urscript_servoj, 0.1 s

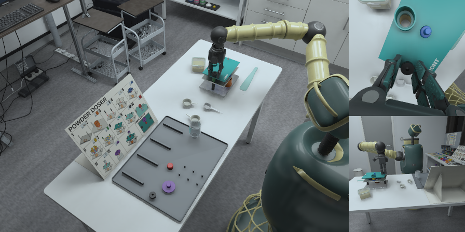R joints 132 61 59 109 -70 -91 122, 664 -363 146, 0 0 -100, -98 -19 0, 35. Torso joints 386. Base. Camera 160 798 1185, 37 -55 -75, -84 -55 -1
servoj([2.3121, 1.0675, 1.0316, 1.9034, -1.2146, -1.5862, 2.1271])
rq_move(176)
set_torso([0.386])
set_base([0.000, 0.000, 0.0000])

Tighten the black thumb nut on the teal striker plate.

servoj([2.2904, 1.0740, 1.0577, 1.9033, -1.2231, -1.5958, 1.6847])
set_base([0.000, 0.000, -0.0003])
